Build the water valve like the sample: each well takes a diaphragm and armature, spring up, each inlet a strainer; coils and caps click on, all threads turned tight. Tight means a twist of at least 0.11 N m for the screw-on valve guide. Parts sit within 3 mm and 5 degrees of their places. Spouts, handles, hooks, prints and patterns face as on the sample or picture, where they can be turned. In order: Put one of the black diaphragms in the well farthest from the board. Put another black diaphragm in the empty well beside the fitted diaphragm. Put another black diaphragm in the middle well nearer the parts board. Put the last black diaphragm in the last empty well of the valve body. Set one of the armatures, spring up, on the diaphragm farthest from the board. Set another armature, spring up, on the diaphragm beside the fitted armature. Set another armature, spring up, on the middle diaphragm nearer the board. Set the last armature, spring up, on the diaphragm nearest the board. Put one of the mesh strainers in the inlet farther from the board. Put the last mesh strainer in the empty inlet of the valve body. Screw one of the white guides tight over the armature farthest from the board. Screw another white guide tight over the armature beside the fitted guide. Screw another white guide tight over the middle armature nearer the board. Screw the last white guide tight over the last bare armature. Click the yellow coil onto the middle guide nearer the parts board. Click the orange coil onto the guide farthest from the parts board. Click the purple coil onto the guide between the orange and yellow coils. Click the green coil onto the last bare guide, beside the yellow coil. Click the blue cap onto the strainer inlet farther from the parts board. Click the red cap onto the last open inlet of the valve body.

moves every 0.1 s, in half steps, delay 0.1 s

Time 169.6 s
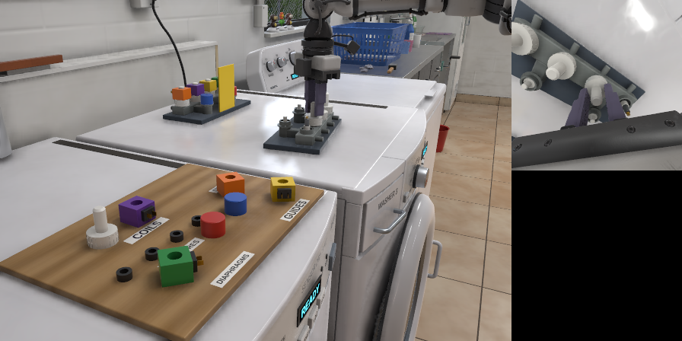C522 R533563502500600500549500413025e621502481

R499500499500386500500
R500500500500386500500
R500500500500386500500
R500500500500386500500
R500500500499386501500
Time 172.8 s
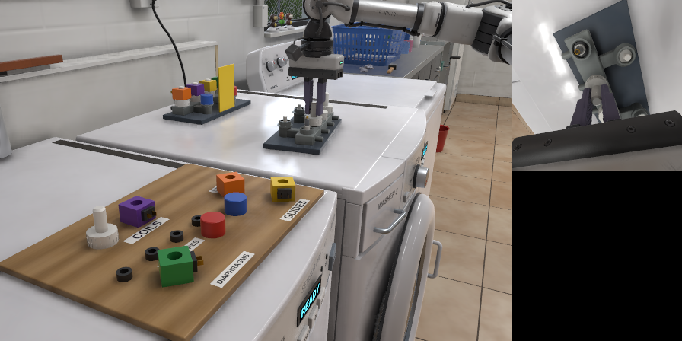C522 R533563503500600500416500554015e621518485

R501500499500614500500
R501500499501616499500
R501500499501616499500
R501500499500614500500
R501500499500614500500
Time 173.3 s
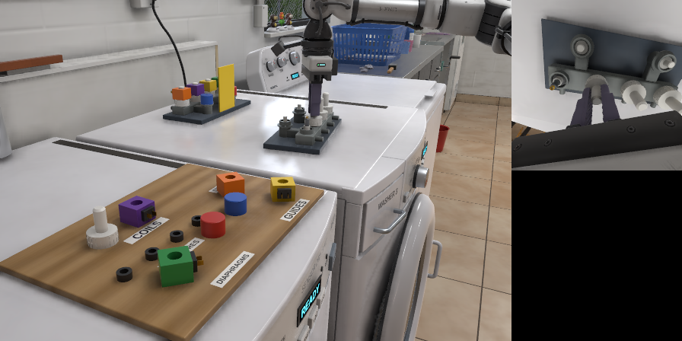C522 R533563502500600500503500600015e622513484

R501500499500614497500
R501500499500614497500
R501500499501616499500
R501500499501616499500
R503500500499614499500
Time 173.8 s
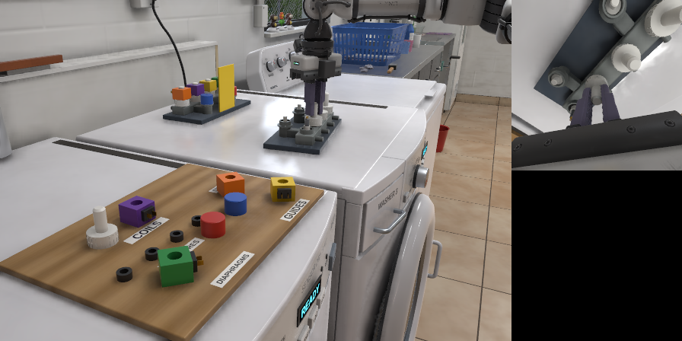C522 R533563502499600500587500549015e622507483

R501500499499614499500e499496499
R501500499500614497500e499502501
R501500499500614497500
R501500499500614497500e500500500
R501500499500616497500e499504501
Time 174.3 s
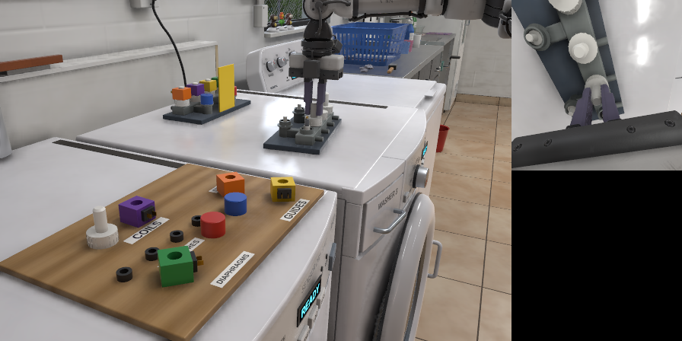C522 R533564502499600500588501452015e622504482

R500500500499612499500
R501500501499592499500
R501500501500570497510
R503500500499544499500
R501500499499524499500
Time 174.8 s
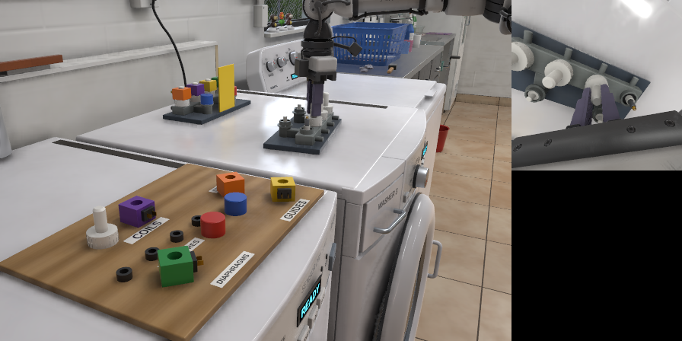C522 R533564502500600500526500403015e621501481

R500500500
R499500499501496499500
R500500500500474500500
R500500500500450500500
R500500500500420500500
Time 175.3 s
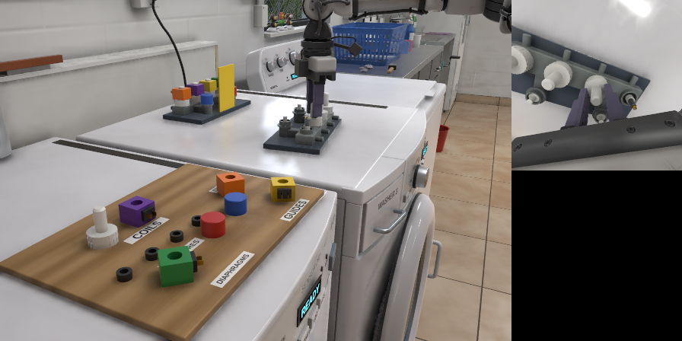C522 R533564502500600500531500405025e621501481

R500500500500398500500
R500500500500388500500e502534511
R500500500499386501500
R499502499499386501500
R500500500500386500500
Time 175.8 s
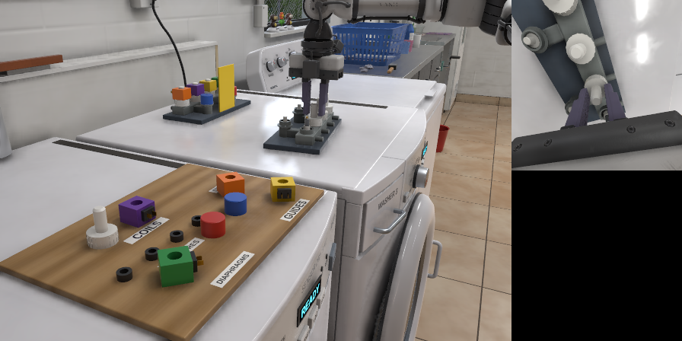C522 R533564502500600500591500458025e622508483

R500500500500384500500
R500500500500384500500
R500500500500386500500
R500500500500386500500
R500502500500384500500
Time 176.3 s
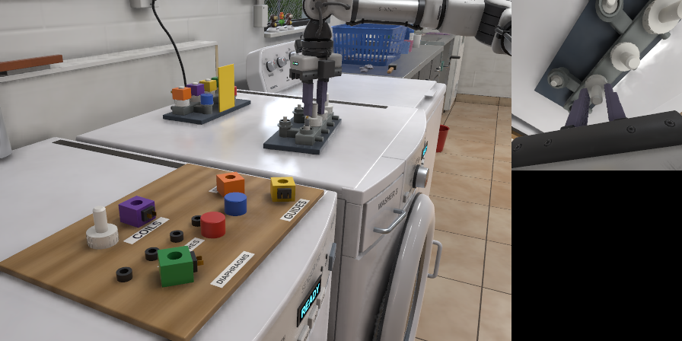C522 R533564502500600500577500563025e622513484

R500500500499384501500
R500500500500386500500
R500500500500386500500
R500500500500384500500
R500500500500384500500
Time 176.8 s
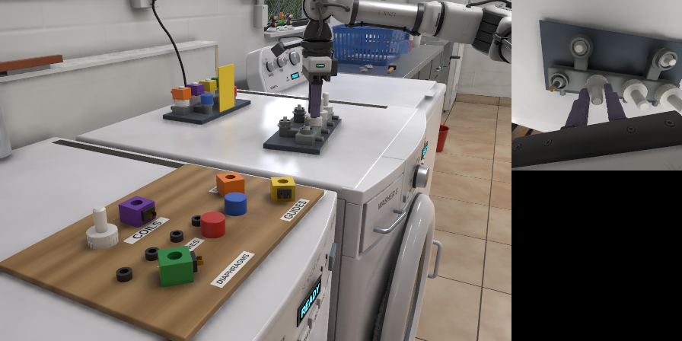C522 R533564502500600500486500599025e622518485

R500500500500386500500e496522504
R499500501499386499500
R499500501497386500500
R500500500499388501500e503484497
R500500500500406500500
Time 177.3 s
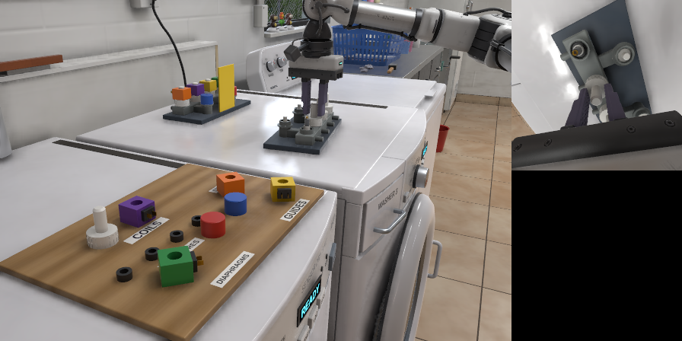C522 R533564503500600500408500540025e621522486

R500500500500430500482
R499500499500458500500
R500500500500476500500
hold
hold
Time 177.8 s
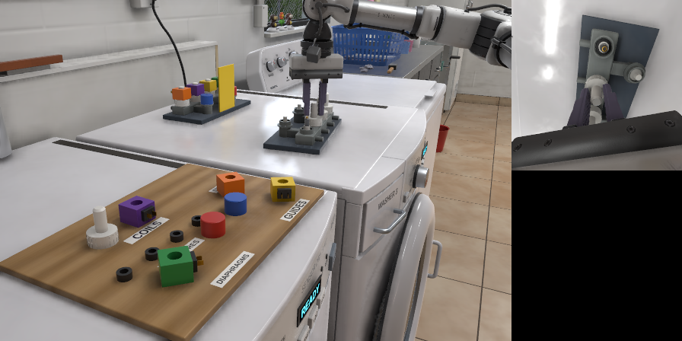C522 R533564503500600500400500494016e621520486

R500500500500500500500
hold
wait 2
R500500500500524500500
R500500500500550500500
R500500500500576500500
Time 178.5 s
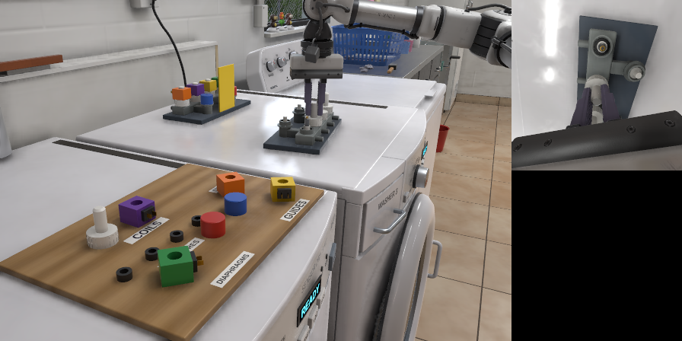C522 R533564503500600500400500504015e621520486

R500500500500594500500
R500500500500604500500
R500500500500608500500
R501500499501608499500
R501500499501606499500
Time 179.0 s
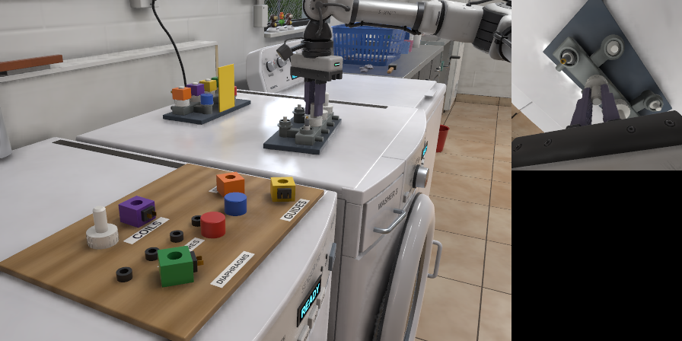C522 R533564503500600500438500579015e622517485

R501500499500606500500
R503500500501606499500
R501500499501608499500
R501500499501608499500
R501500499500606497500
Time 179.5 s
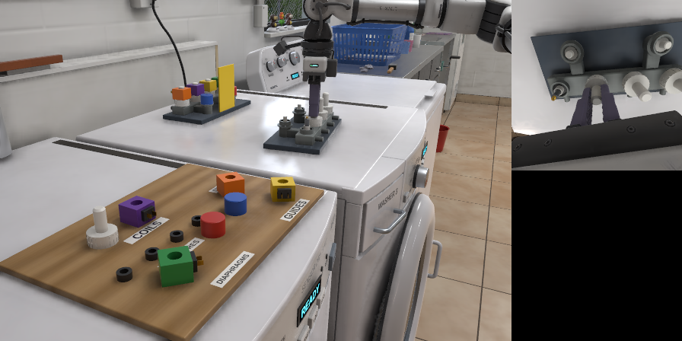C522 R533564502499600500528500596015e622512484

R501500499500606497500
R501500499501606499500
R501500499500606497500
R503500500499594499500
R503500500500580500500
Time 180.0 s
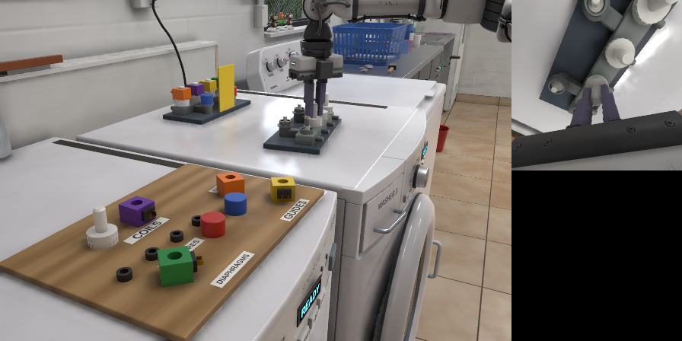C522 R533564502500600500594500534015e622506482

R501500499500560497500
R501500499499548499500
R501500499500540500500e500508503
R501500499500538497500e501520507
R501500499499538499500
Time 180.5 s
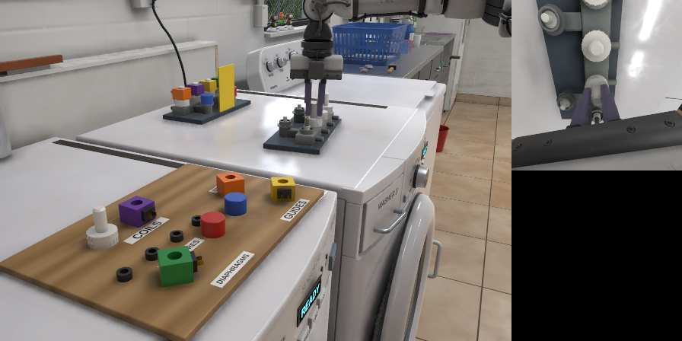C522 R533564502499600500599501486015e622503481

R501500499499538499500
R501500499500538500500
R501500499499538499500
R501500499499540499500
R501500499500538500500
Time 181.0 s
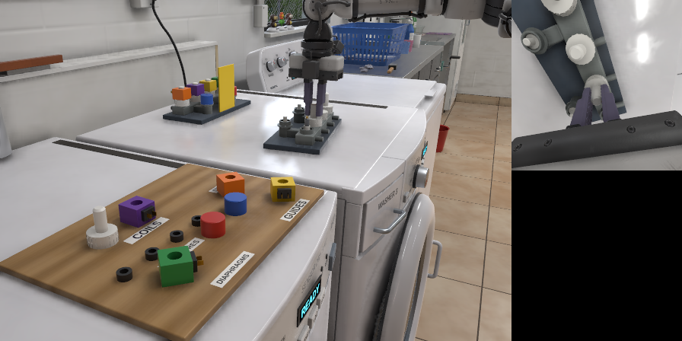C522 R533564502499600500588500453015e622503481

R501500499499530499500e500502500
R501500499499520499500
R500500500500492500500e500498500
hold
hold
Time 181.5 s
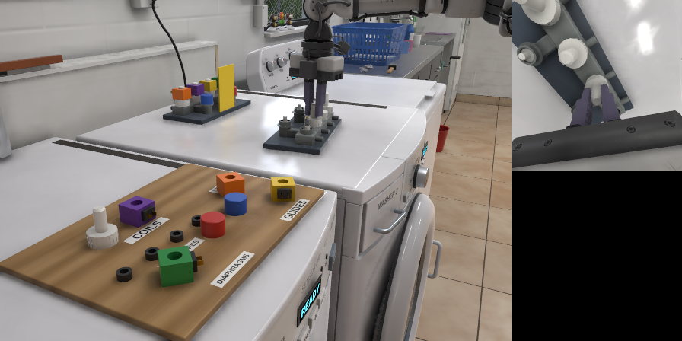C522 R533564502499600500580501440015e622502481

hold
hold
R500500500500498500510
hold
hold
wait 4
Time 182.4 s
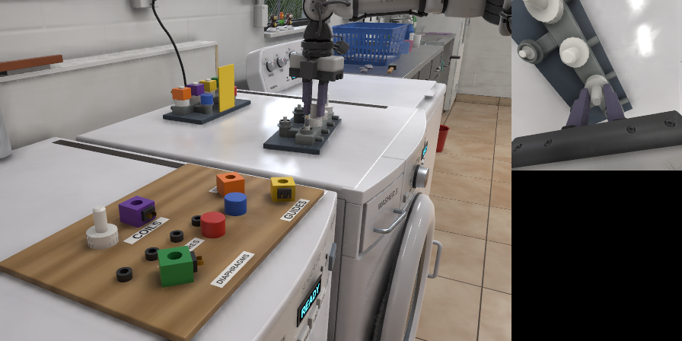C522 R533564502499600500582500443025e622502481

hold
R500492500
R500476500e503510503
R499462499e501514504
R497456497500498500500e499502501
R490458487500490500500
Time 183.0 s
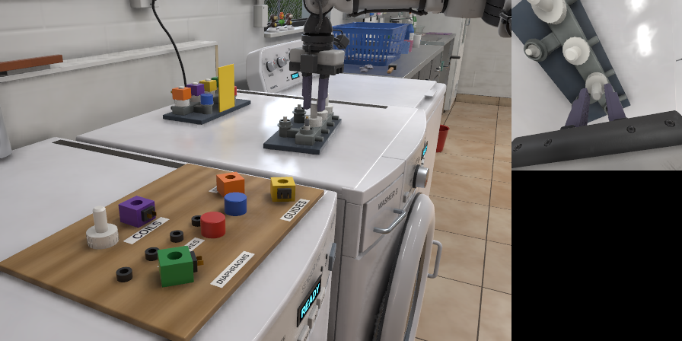C522 R533560502499600500582501443025e622504482

R478466468500478500500
R463478447500470500505
R451486428500466500500
R443492413500464500500
R440494411500464500500
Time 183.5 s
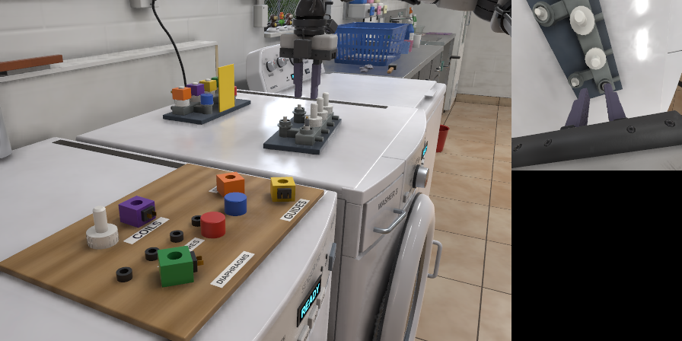C522 R526552492499600500592501461025e616501481

R440496411500466500500
R440500411500466500500
R439500412500466500500
R439500412499464501500
R440500411499466501500
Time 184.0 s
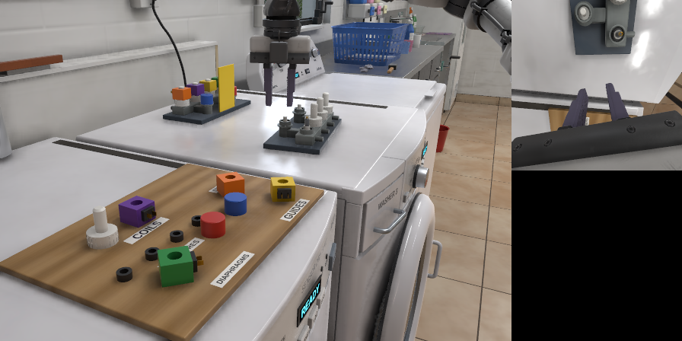C522 R511551469499600500600501491030e601499481

R440500411500466500500e421508489
R440500411500466500500
R440502411500464500500
R439500412500466500500
R439500412500466500500
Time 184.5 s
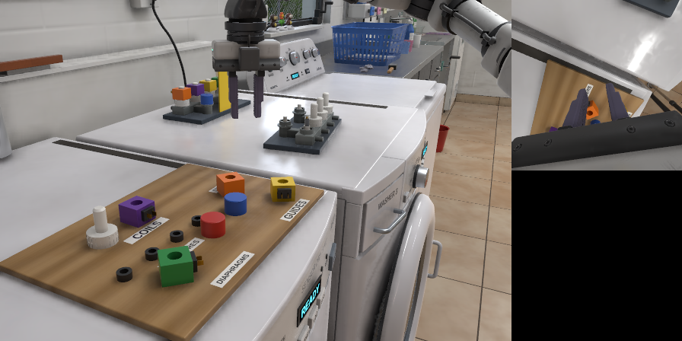C522 R495551446500600500597500522030e580500477

R440500411499466501500
R440500411499466501500
R440500411500466500500
R439500412500464500500
R439500412499464501500
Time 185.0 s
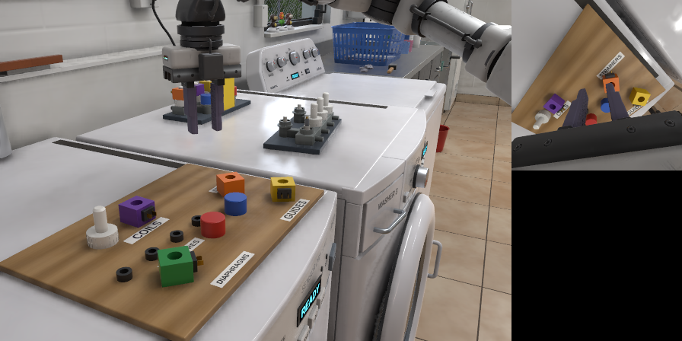C522 R480551422500600500586500551030e559501467

R439500412499466501500
R440502411501466501500
R440504411501466501500
R442508412499466501500
R442514415499466501500
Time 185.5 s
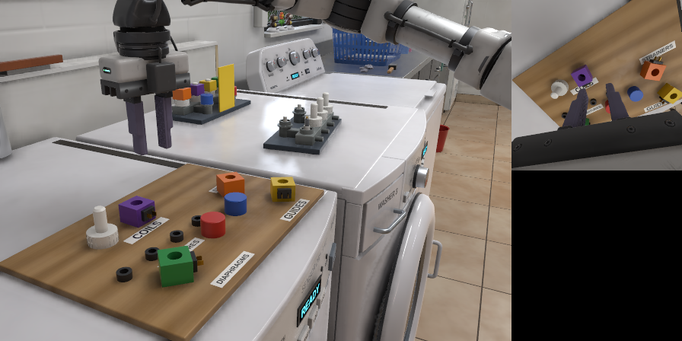C522 R464552399500600500566500575030e539504449

R447524421500466500500
R458534435501466501500
R473538460501468501500
R486536483499474501500
R496528496499484501500
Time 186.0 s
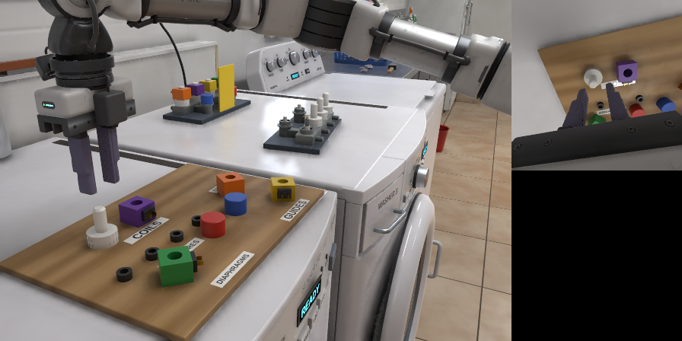C522 R453558381501600500540500592030e527510432

hold
R500504500500498500500
hold
hold
R501510499501500501500
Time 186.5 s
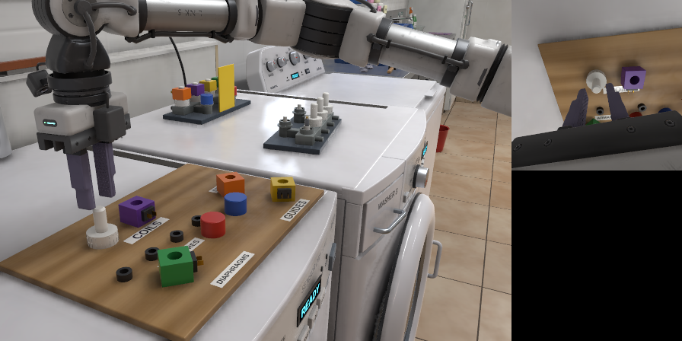C522 R452562381500600499533501594030e526512432

R503520497
R501530499
R500534500
R500530500
R500520500500500500477
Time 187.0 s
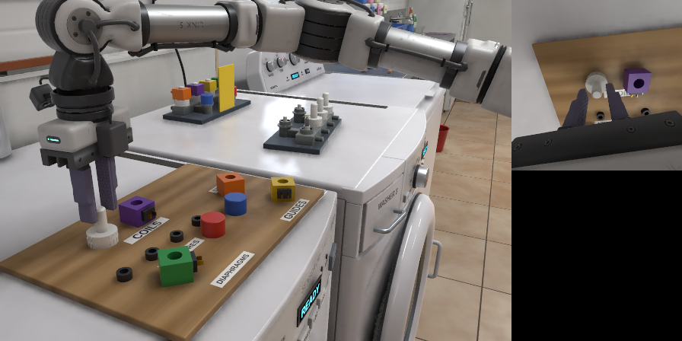C522 R452567380500600500533500594030e526514433

R500510500
R500506500
hold
hold
hold
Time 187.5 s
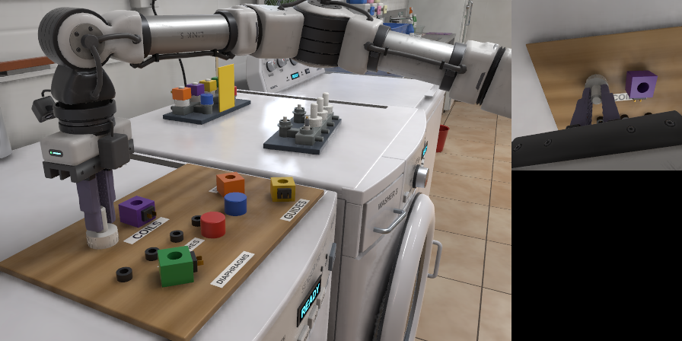C522 R452570380500600500533500594015e526515433

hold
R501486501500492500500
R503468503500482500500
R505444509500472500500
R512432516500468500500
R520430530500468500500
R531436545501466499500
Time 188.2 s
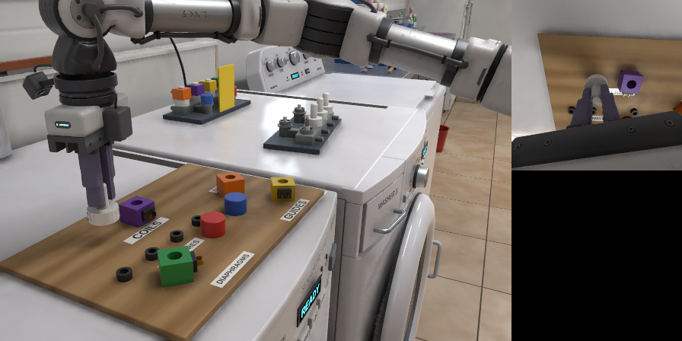C522 R454561382499600500516500599015e528511434

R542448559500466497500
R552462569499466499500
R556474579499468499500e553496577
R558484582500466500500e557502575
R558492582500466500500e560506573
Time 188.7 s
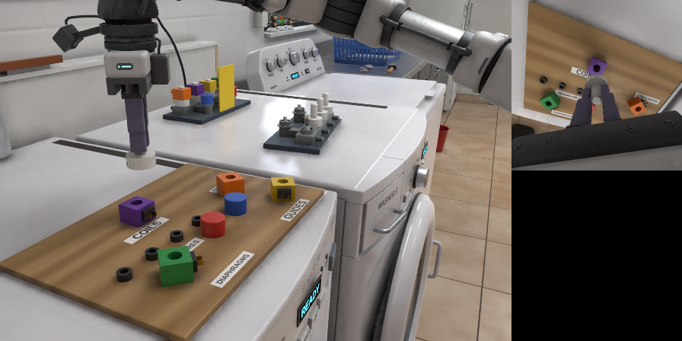C522 R465548398499600500486500599016e538505449

R560498584500466497500
R560500584500468497500
R560502584499468499500
R560500584500466500500
R560500584500466500500
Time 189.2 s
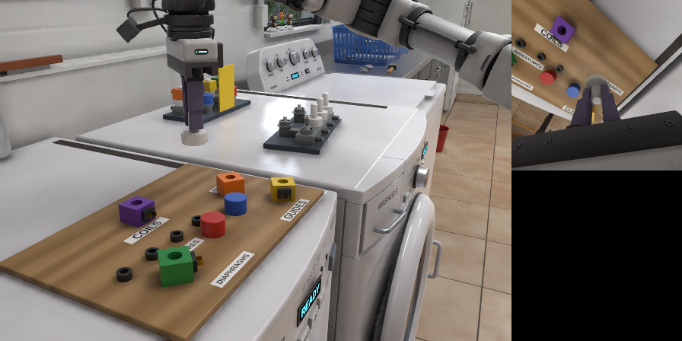C522 R480547419499600500457500590015e555508467

R560500584501466499500e578500545
R560500584500466497500e584488539
R560498584499466499500e584492534
R560500584499466499500e581512534
R560500584500466500500e583502526
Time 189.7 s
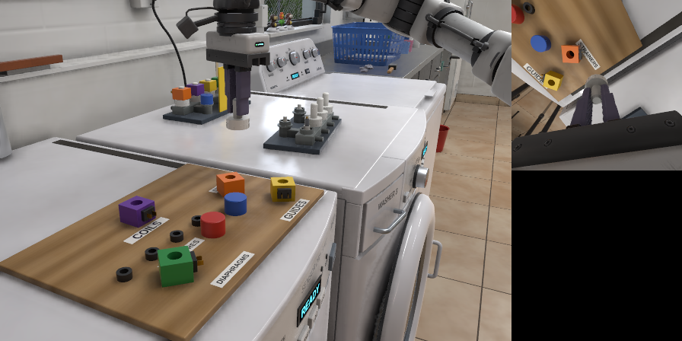C522 R496547441500600500432500573015e576508479

R560500584500468500500e584490519
R560498584500468500500e580496515
R560500584500466500500e576508514
R560502587501466499500e576492505
R560502584501466499500e574492502
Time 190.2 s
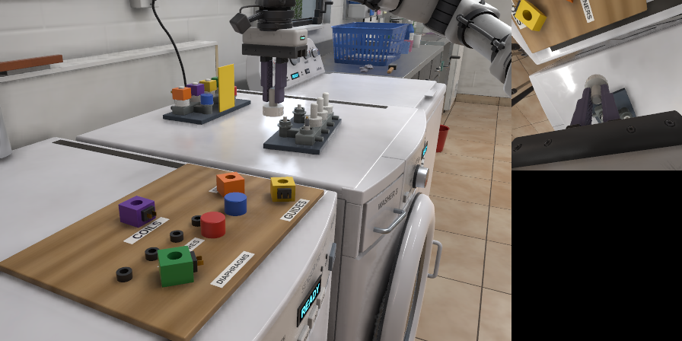C522 R511547463499600499413500550015e597509484

R558500582500466500500e566506503
R556502579500466500500e558516503
R548504568499466499500e548504499
R537506551500468500500e538490494
R522512529501472499500e524492496
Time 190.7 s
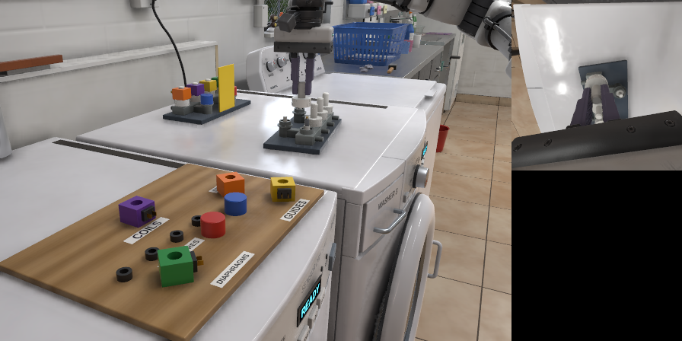C522 R525548484500600499402500521015e614509484

R510520510501480499500e511504500
R501516501500488500500
R499506501
hold
hold
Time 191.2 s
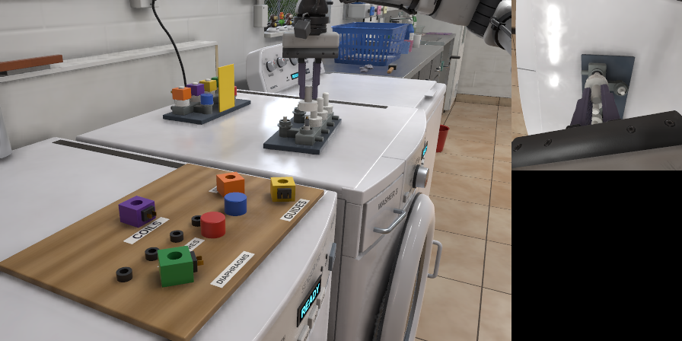C522 R528551488500600500400500506015e617509484

hold
hold
R499502499
hold
hold
hold
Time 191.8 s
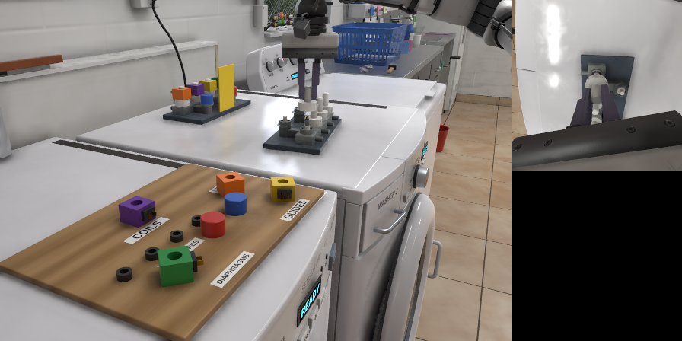C522 R528551487500600500400500506015e617509484

R501514499
R501528499
R501538499
R500540500
R500536500
R500528500
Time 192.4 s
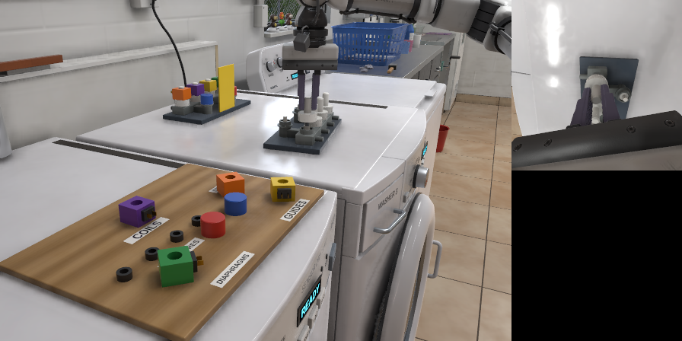C522 R528558487500600500400500506015e618513485

R500520500
R500514500
R500508500
hold
hold
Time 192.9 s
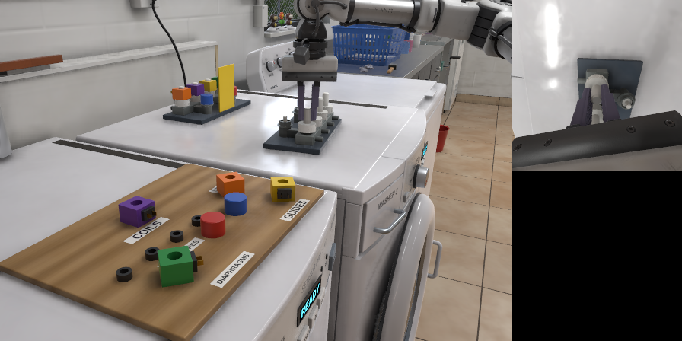C522 R528563487500600500400500506015e618515485

R500504500500524500500
R500504500500550500500
R500504500500578500500
R500504500500596500500
R500504500500606500500
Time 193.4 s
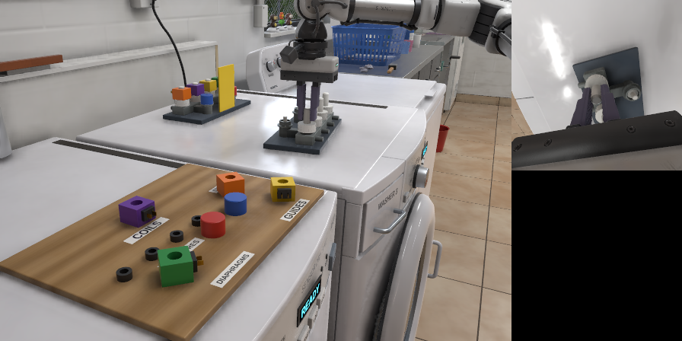C522 R528563487500600500410500545015e618513485

R500504500501608499500
R500504500501608499500
R500504500500608500500
R500504500500610500500
R500504500501610499500
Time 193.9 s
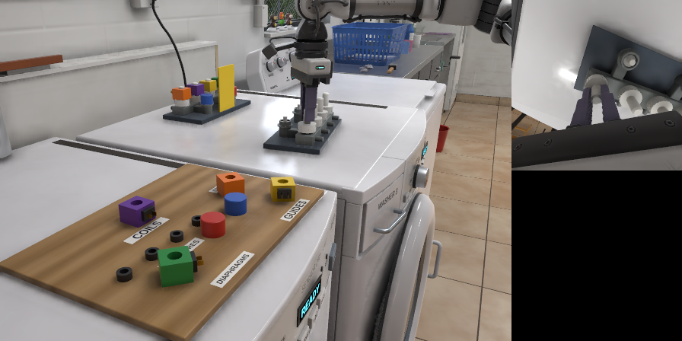C522 R528563487499600500484500599015e619507483

R500504500500608497500e499488496
R500504500500608500500e499502501
R500504500500610500500
R500504500499610499500e500508503
R500504500500608497500
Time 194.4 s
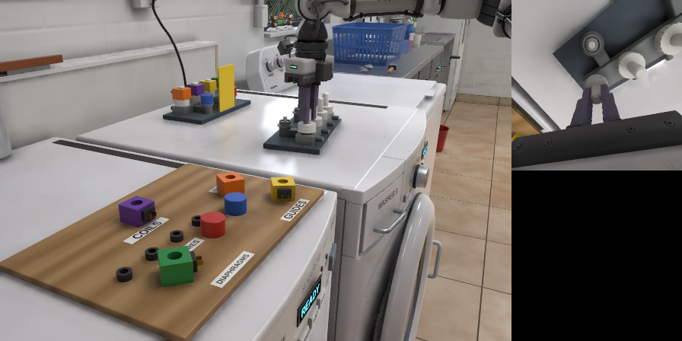C522 R528563487499600500572500570015e619503482

R501504501500608500500e497494497
R501504501500608500500e499504501
R501504501500610497500e497506503
R501504501499610499500
R501504501500608500500e499504501
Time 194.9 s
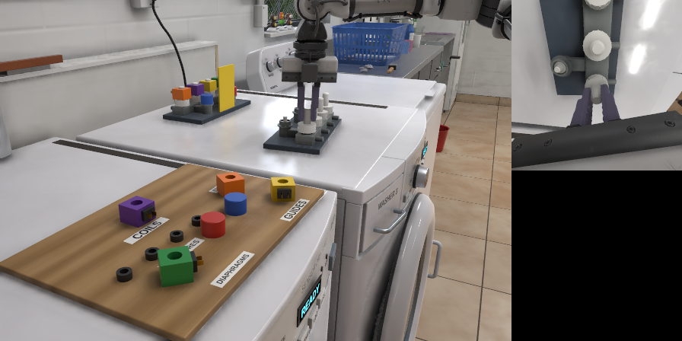C522 R528563487500600500598501481015e619504482

R501504501500608497500e498508504
R501504501499606499500
R501504501500590500500
R501504501501570499510
R501504501499546499500
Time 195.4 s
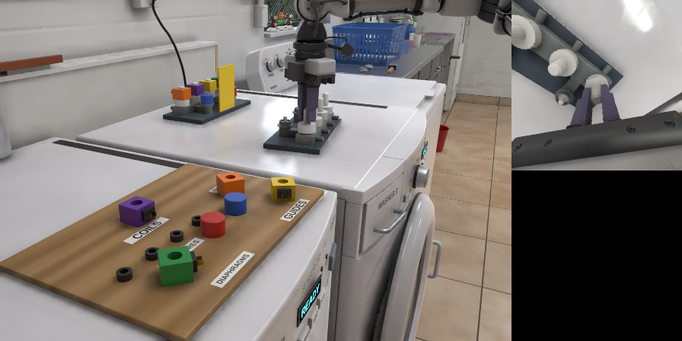C522 R528563487500600500550501413015e619502482

R501504501499526499500
hold
R501504501500496500500
R501500501500474500500
R500498500500450500500
